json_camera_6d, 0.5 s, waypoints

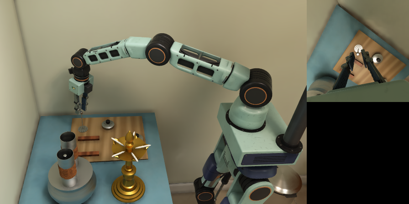R -338 30 1420, -17 74 65, 54 -49 69, 27. Base. Camera 1053, 6 -79 -61
{"arm": {"position": [-0.338, 0.030, 1.420], "rotation": [-0.828, -0.463, 0.317, 0.536, -0.487, 0.690], "gripper": 0.027}, "base": [0.000, 0.000, 0.000]}

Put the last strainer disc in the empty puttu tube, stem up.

{"arm": {"position": [-0.339, 0.037, 1.426], "rotation": [-0.826, -0.469, 0.313, 0.536, -0.484, 0.692], "gripper": 0.027}, "base": [0.000, 0.000, 0.000]}
